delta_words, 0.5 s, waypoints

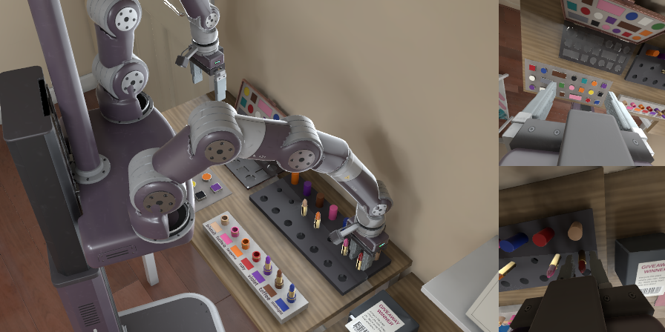R 266 1209 881, -2 100 0, 58 1 -81, 30. L -118 1007 1310, 0 100 0, 64 0 -77, 94. Base. Camera 1260, 0 71 71, 100 1 0

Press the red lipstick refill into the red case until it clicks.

R left 1 down 6 tipaway 0 L right 0
